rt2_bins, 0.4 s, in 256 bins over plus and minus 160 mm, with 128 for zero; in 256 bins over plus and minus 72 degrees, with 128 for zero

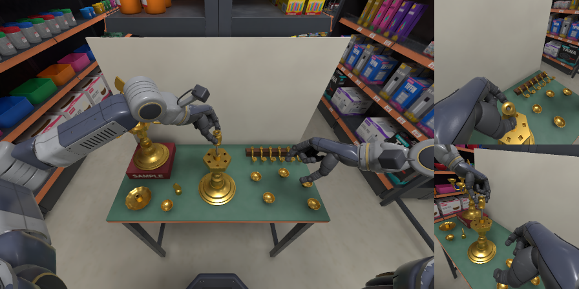R 382 -214 291, -6 53 -85, 90 39 18, 32, tips 15 14 125, 15 79 125, 6 43 75, -10 40 66, -21 39 60. L 487 1 310, -13 -46 -88, -96 27 0, 12, tips 15 -27 124, 15 -65 125, 7 -45 62, -10 -43 56, -22 -42 51. Base. Head 0 47. Camera 113 -1 673, 68 0 -73, 0 -100 0

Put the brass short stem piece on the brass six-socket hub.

0 128 128 128 128 128 128 169 128 128 128 128 128 128 128 128 128 128 128 128 128 128 128 128 128 92 128 128 128 255 128 128 128 128 128 128 128 128 128 128 128 128 128 128 128 128 128 128 128 128
